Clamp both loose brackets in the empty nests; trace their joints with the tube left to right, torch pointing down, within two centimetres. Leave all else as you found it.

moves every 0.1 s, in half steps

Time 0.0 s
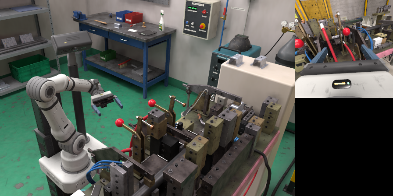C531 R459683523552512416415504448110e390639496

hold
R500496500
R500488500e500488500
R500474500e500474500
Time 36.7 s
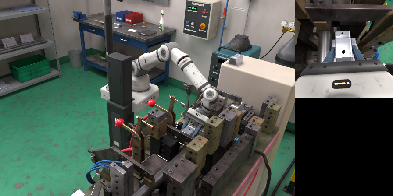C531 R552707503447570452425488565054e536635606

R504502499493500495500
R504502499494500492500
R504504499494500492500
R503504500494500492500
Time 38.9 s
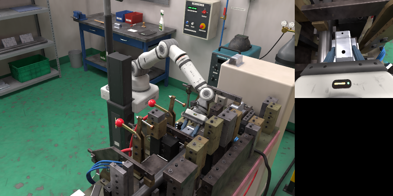C531 R552708503453570447424499565054e534631608

hold
hold
hold
hold
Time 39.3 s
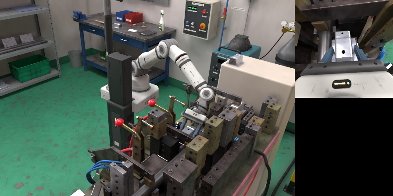C531 R552708503453570447424499565067e534631608

hold
R503498500
R507484505
R515464511
R518446522
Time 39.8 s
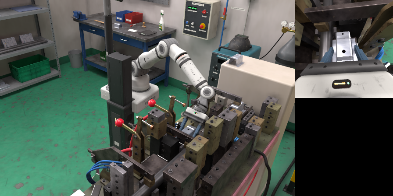C531 R553705504453570447424499565068e534630609

R519438529
R520434540
R524428551
R520422559498496501500
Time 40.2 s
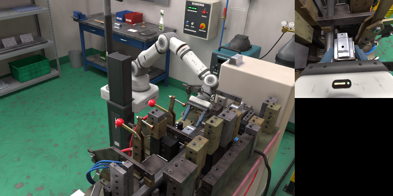C531 R558691512453570446424499565068e533622616

R507418556497490503500
R482424538494480502500
R457438520490472503500
R444454510490468503500
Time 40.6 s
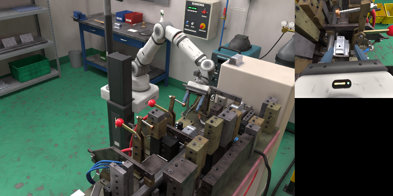C531 R555676520460567437416501555068e525609629

R446466513491466505500
R451474522494466505500
R455480530494466505500
R457486538495464504500
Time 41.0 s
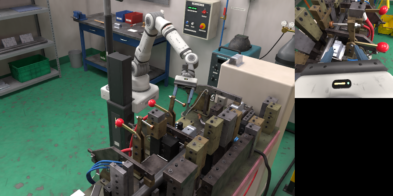C531 R544670524475562425405500532068e513599642

R463494546497464505500
R468502555498464504500
R469508560498464504500
R468510555498466504500
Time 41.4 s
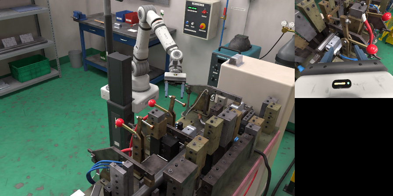C531 R538670534491560420400498509068e501593656

R464512548500466503500
R465518539503464503500
R460522533503464503500
R455522527501464502500
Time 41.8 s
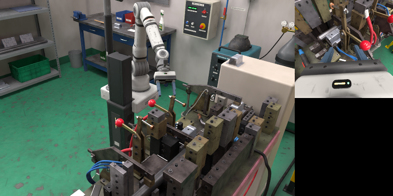C531 R529673544513560421402495480068e494591667

R449524524503464500500
R445526525504464499500
R443528529506464498500
R446530526507468499500
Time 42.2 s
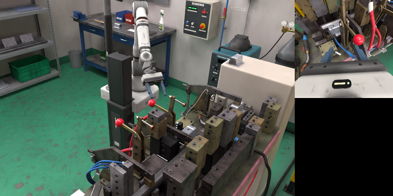C531 R518678550533562429411496455068e492591670

R455534514507472499500
R472536485506484498500
R486536455503494497500
R494534440
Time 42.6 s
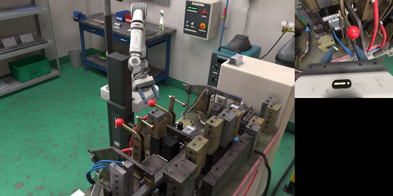C531 R511686547543564436417499444068e490592660

R497532440
R498528447
R499524454
R500514472
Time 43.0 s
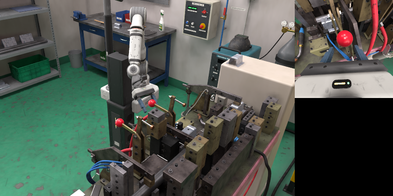C531 R510692536543564436417500444068e489596646

hold
hold
hold
R500500500500500500460
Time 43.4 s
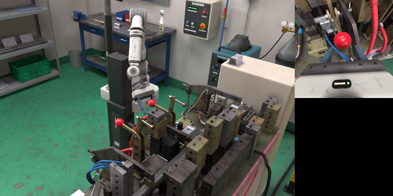C531 R510692535543564436417499444068e489596645

R500500500500500500460
R500500500500500500460
R500500500500500500460
R500500500500500500460
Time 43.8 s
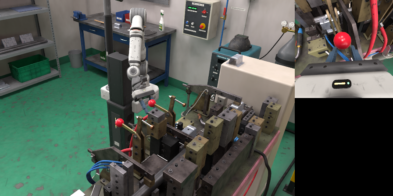C531 R510693535543564436417499444040e489596644

R500498500500500500460
hold
hold
hold
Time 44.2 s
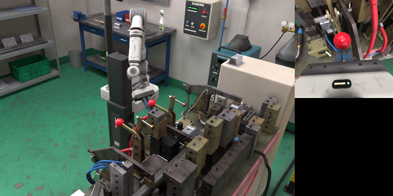C531 R510692534543564436417499444004e489596644

hold
hold
R501488502
R501474502501500502500
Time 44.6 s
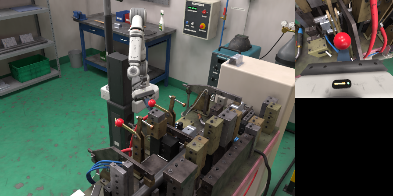C531 R510692534543564436417500444000e489596645

R501464504
R503462503501500502500
R503456500
R506452498501500502500
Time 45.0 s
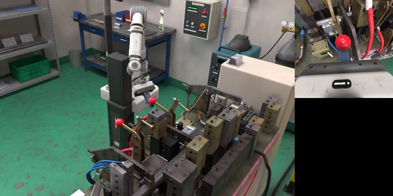C531 R510684535542565437417499444000e490594650

R510448497503500503500
R513442494
R518442490501500502500
R521444488503500500500
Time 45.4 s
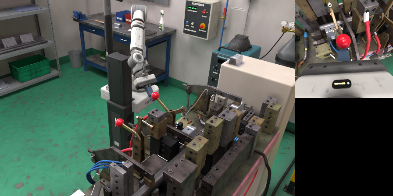C531 R513673534541567438417499444000e491593654

R526450481503498500500
R532456476501498502500
R535466471503500503500
R537474469
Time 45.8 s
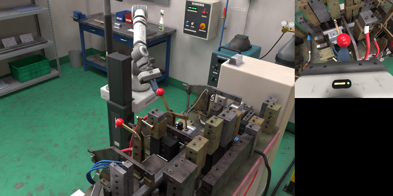C531 R518664529540569439417499444000e492594653

R534482472
R531486475
R529490476500500500500
R528492474
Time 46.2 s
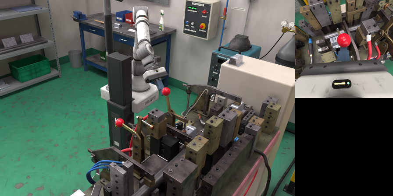C531 R525661524540569440417499444000e494595649

R523496478
R520496481
R523496478
R525494477
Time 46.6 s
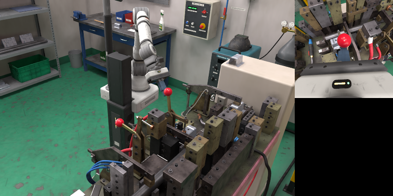C531 R527661523539570441417499444000e495595647

R523494478
R522494479
R521492478
R521492478
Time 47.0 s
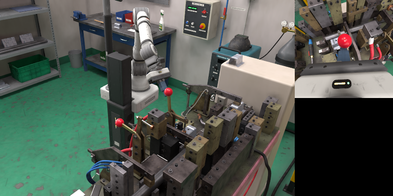C531 R528661522539571441417499444000e495596646

R522492477
hold
hold
hold
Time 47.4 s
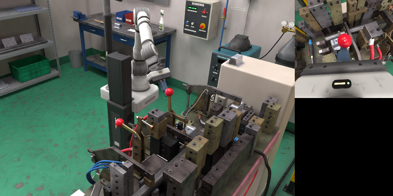C531 R528661521539571441417499444000e495596645

hold
hold
R495484512497498497540
R489466530499498498540
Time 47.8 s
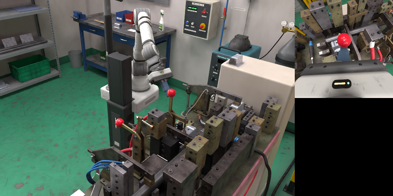C531 R530659520540570440417499444000e495596645

R499448555497492500540
R520438572497484503540
R556452571498478504540
R583466563498472504540
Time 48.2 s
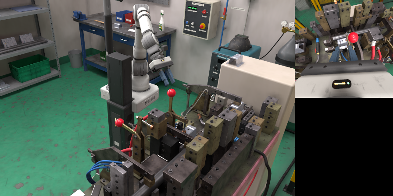C531 R534648533544569443423497436034e494593657

R595474564498468504540
R597478568501466504537
R601486562501464504500
R605494558502464506500
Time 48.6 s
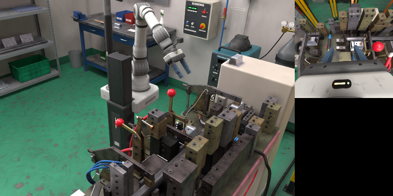C531 R554644546554571454440494420070e496592662

R607500557502462506500
R605504558502462506500
R601506562504462507500
R599508566504462507500
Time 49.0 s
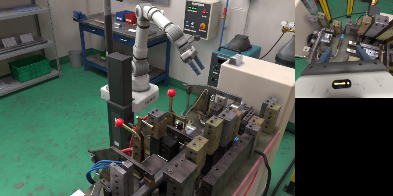C531 R573644557560574468461493408080e499593659

R597508570502462506500
R594506576502462506500
R589506580502462506500
R586506582502462506500
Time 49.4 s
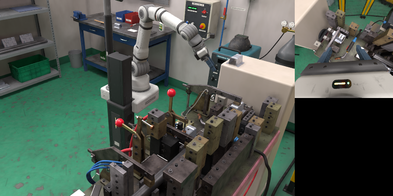C531 R595645574562578488490493401080e505594657

R581506586502462506500
R577506590502462506500
R572506594501462507500
R567506597501462507500
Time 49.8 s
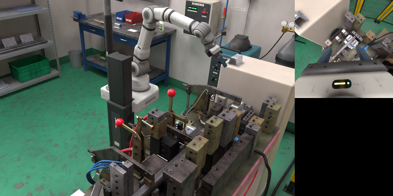C531 R612647593559581505518494402080e511595655

R563506598502462506500
R558506602502462506500
R553506604501462504500
R548506605499462506500
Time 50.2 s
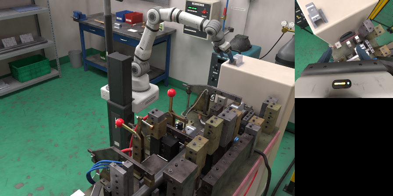C531 R624648614551583521544495410080e518597656

R544506606499464506500
R542506608501464507500
R541510609502466506500
R542514608501470504500
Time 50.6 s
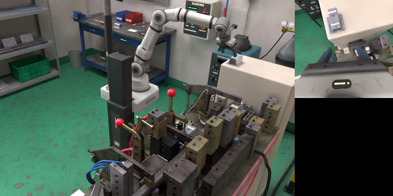C531 R633650636540586532566498425080e526599659

R546520602500476503500
R550526599500482503500
R554532590501490502500
R558534582502494499500
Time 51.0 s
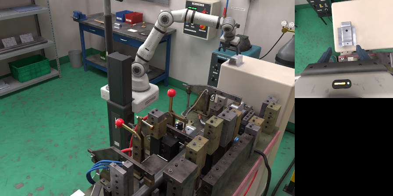C531 R644655657533587537575499434080e535602662

R549528563
R536520543
R518510522
R505504506500500500500
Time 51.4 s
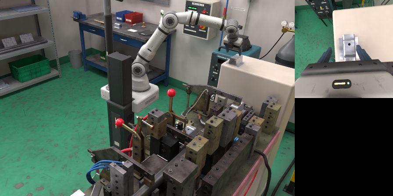C531 R651660667533586538576499435080e541605665

hold
hold
R512512498500502500500
R523524499
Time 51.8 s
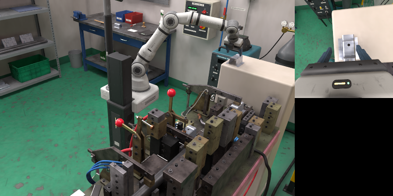C531 R653661667533587537576499435080e541605665

R530534501
R527536504502502499500
R521536506
R515536509
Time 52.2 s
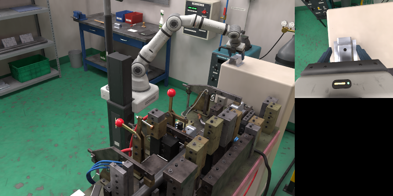C531 R658669668534586538575499434080e546608664

R515534509500500500500
R512528508
R507516505
hold
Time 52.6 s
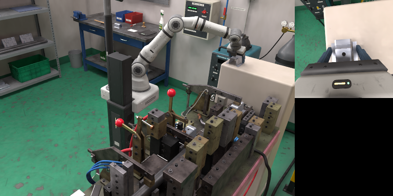C531 R660674669534586538575499434080e549610665

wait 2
R500500500
R500500500500500500460
R500500500500500500460
R500500500500500500460
R500500500500500500460
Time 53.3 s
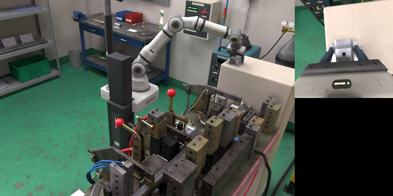C531 R660674670534586538575499434064e549610665

R500500500500500500460
R500498500500500500460
R500498500500500500490
R500498500500500500490
R498490501500500500490
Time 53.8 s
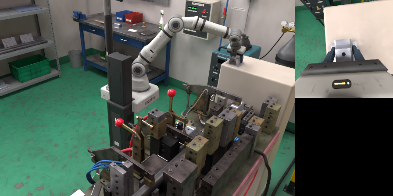C531 R660674670534586538575499434054e549610665

R496474501
R489458496
R482452484
R471452465
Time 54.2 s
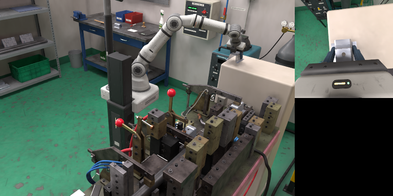C531 R657666668534586538575499434054e547608664

R459450441
R449452423500498500500
R446462412
R448476408
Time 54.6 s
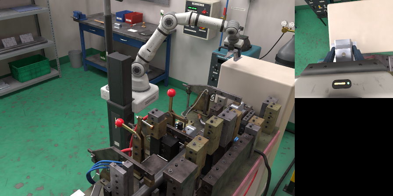C531 R647657651534586538576499435054e540605660

R448482406498498501500
R448482406498496501500
R448480406500496500500
R448482406500496500500
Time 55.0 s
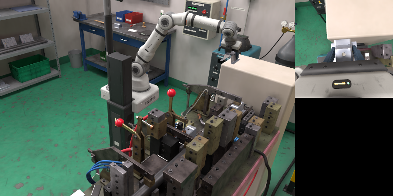C531 R636654632533586539577499436054e535604654

R448482406
R448482406498498501500
R449482404498496501500
R449482404
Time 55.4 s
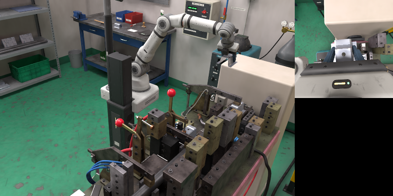C531 R625650612532586539579499438054e532605646

R449482404501498502500
R448482406500498500500
R448482406500496500500
R449482407
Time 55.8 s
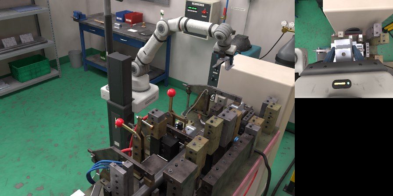C531 R614646592531586540580499440054e532609636

R452484410500498500500
R458486421500498500500
R466488440
R479492465498498501500
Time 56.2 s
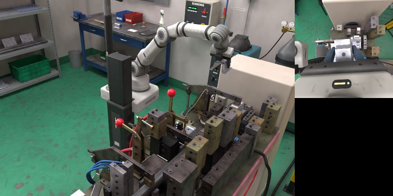C531 R606643577531586541581499441054e532615625

R491496486
hold
hold
hold
B499500500
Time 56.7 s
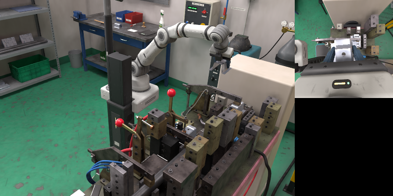C531 R606643576530586540581499441054e532616623

B496500500
B493500499
B489500499
B484500498
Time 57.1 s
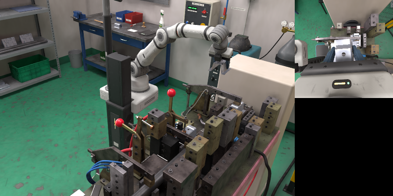C531 R604643574530586540581499441054e531616621

B479500497
B476500496
B472500495
B468500493
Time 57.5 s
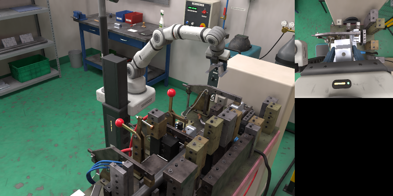C531 R599643567530586540581499441054e525616613

B465501492
B462501492
B459501493
B456501494
